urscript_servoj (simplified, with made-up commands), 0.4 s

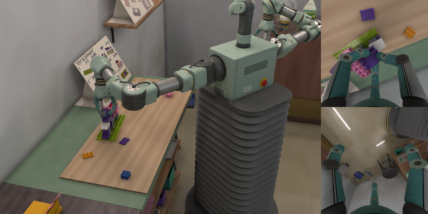R joints 121 90 -87 130 -133 154 91, 261 -428 239, 0 0 -100, 37 93 0, 142, tips 0 -82 147, 71 41 147, -71 41 147. L joints 84 97 -77 102 -137 127 97, 285 606 138, -8 8 -99, -74 67 11, 23, tips 0 14 144, 20 -9 145, -21 -9 146. Torso joints 347. Base. Camera -1092 1177 1056, 72 -46 -52, -55 -83 -3
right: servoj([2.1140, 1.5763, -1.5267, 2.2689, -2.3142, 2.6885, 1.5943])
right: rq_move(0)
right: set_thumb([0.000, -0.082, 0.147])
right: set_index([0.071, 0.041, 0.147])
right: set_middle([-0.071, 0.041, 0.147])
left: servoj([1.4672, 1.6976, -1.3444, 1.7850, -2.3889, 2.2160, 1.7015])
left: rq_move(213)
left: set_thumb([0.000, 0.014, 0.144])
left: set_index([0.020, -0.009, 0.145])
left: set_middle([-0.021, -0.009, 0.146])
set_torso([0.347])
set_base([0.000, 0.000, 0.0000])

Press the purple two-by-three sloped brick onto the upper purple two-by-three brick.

left: servoj([1.4586, 1.6863, -1.3578, 1.8082, -2.3933, 2.2065, 1.7499])
left: rq_move(240)
left: set_thumb([0.000, -0.004, 0.132])
left: set_index([-0.011, 0.005, 0.125])
left: set_middle([0.012, 0.004, 0.125])
